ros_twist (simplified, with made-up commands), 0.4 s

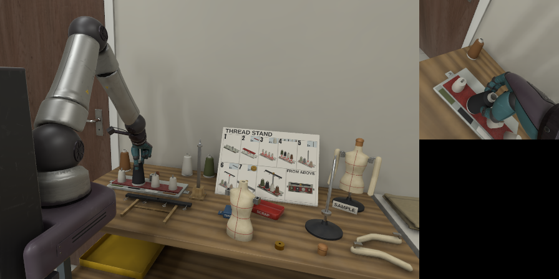R 591 89 101, -1 2 -100, 97 26 0, 33, tips 15 21 124, 24 69 125, 6 69 125, -10 43 56, -22 42 51. Base. Camera -409 -461 507, 94 23 -24, 24 -97 5

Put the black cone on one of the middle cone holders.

twist: {linear: {x: 0.000, y: -0.001, z: 0.032}, angular: {x: 0.00, y: 0.00, z: 0.00}}
gripper: {position: 0.050}
thumb: {thumb_x: -0.003, thumb_y: -0.064, thumb_z: 0.007}
index: {index_x: 0.003, index_y: 0.047, index_z: 0.005}
middle: {middle_x: 0.000, middle_y: 0.045, middle_z: 0.006}
ring: {ring_x: 0.001, ring_y: -0.001, ring_z: 0.005}
little: {little_x: -0.001, little_y: -0.003, little_z: 0.002}
cmd_vel: {linear: {x: 0.000, y: 0.000}, angular: {z: 0.000}}
